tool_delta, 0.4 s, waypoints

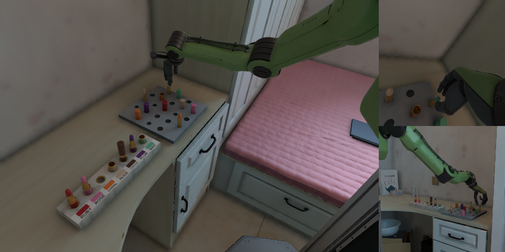R -49 518 851, 0 100 0, -18 0 98, 21, tips 15 29 124, 24 65 125, 6 65 125, -10 40 66. Camera 601, 4 67 74, 100 -6 0

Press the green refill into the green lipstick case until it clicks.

R502500527500500492483t500509501i500491501m500490500r500500500
